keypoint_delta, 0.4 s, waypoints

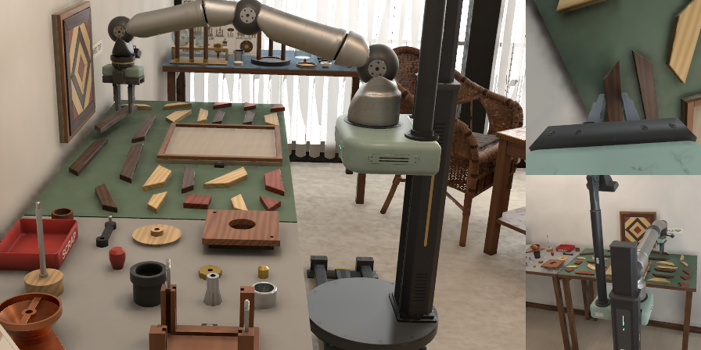R -389 522 2069, 0 100 0, 98 0 -19, 29. Base. Camera 569, 1 33 94, 100 -3 0

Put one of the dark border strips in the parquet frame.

R645482452528500494472501508 B500500500
